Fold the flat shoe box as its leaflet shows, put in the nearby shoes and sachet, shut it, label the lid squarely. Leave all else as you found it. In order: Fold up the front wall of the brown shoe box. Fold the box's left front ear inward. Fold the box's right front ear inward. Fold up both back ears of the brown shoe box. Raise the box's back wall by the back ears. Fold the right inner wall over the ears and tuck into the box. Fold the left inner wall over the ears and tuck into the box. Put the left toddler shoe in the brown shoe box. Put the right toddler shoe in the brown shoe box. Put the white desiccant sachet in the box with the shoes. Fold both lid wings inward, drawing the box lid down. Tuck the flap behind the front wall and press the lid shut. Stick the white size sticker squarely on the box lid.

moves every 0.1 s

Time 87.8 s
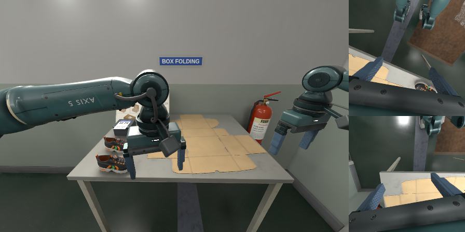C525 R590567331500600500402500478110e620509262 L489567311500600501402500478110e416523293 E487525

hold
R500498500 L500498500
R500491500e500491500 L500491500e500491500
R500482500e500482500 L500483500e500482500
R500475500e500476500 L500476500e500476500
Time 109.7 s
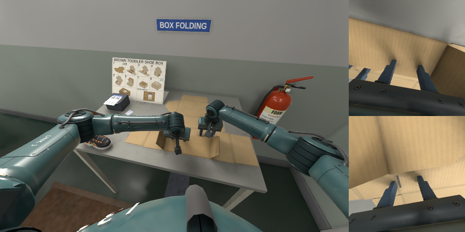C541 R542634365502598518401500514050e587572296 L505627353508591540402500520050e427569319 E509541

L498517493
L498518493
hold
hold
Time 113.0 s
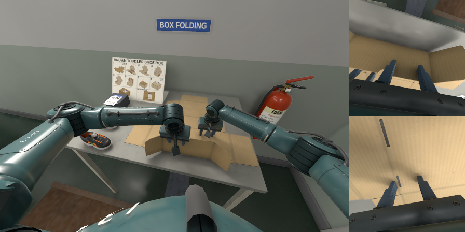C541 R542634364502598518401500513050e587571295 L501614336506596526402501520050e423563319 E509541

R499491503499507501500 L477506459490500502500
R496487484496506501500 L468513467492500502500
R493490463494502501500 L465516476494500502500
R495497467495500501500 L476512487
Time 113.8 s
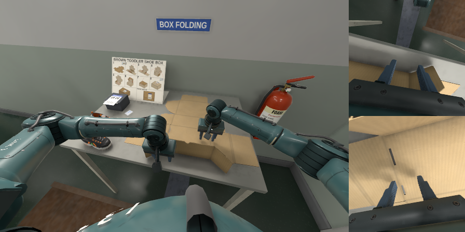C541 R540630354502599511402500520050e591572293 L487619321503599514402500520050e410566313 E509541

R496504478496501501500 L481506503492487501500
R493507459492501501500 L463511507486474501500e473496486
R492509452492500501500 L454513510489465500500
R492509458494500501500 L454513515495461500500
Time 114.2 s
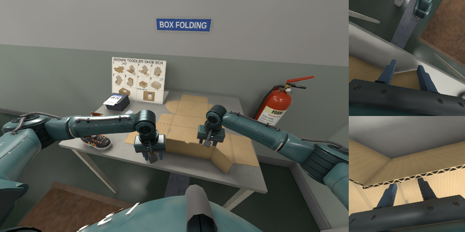C541 R538632340501600503402500520050e595574290 L475623323500600500401500488050e401565307 E509541

R495509474 L460511524499461500500
R499509490 L469508535500463501500
R500510499 L489503544500468501500
R501512500 L511500546500473500500
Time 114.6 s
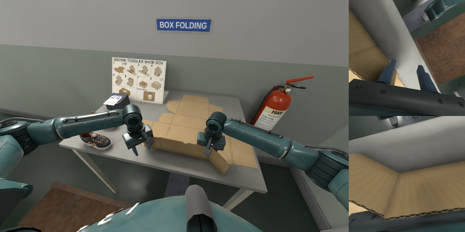C541 R537634334500600500402500521050e596576288 L463626336500600499420500440050e396565304 E509541

R501513500 L529497535500474500500
L537496519500473501500
L540497504500477501500e532504517
L541499496501482500500
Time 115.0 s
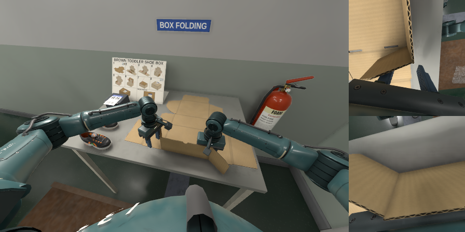C541 R537634334500600500402500521050e596576288 L476624346500600499447499415050e409568312 E509541

L538500492500490500500
L535501491500499500500
L530501492500516499500
L525501492500532499500
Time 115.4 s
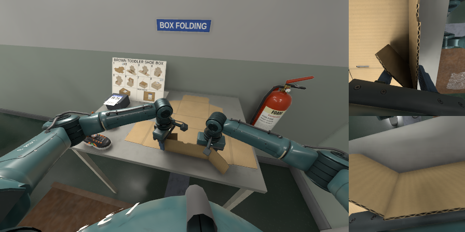C541 R537634334500600500402500521050e596576288 L490624342500600500447500415050e420570316 E509541

L516501492500540500500
L507501492500540500500e503493504
L503500493500533499500
L501500496500524499500
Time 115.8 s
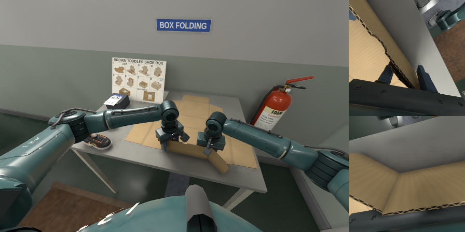C541 R537634334500600500402500521050e596576288 L495624339500600500411500454050e422568317 E509541

L501500498499514500500
L501500496498507500500
L501500495497505500500
L501500496497503500500
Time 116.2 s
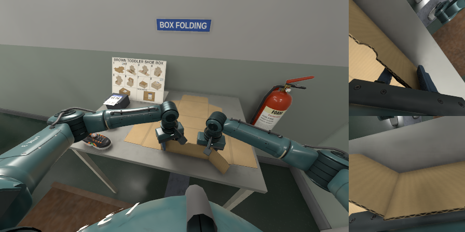C541 R537634334500600500402500520050e596576288 L495624339500600503407501463051e422567317 E509541

L500500500496491499500
L498500505496476499500
L492500510497463500500
L485501512498458501500e492502497
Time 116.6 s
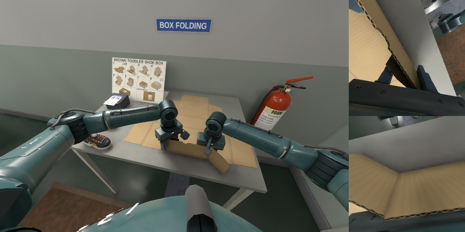C541 R537634334500600500402500520050e596576288 L493624341501600500423501437050e421569317 E509541

R501513500 L477502511499463501500e485500495
R501511500 L472501510499474500500
R501502500 L468501510500494500500
R502489500 L467501513500513500500
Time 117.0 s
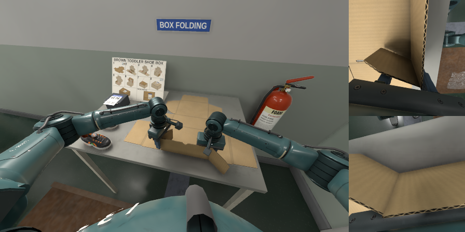C541 R537634334500600500402500520050e596576288 L482624344500600500451500413050e413569314 E509541

R508470501 L473501524500531500500
R513458502e513479501 L481500533500538500500
R511471501 L491500524500527500500
hold
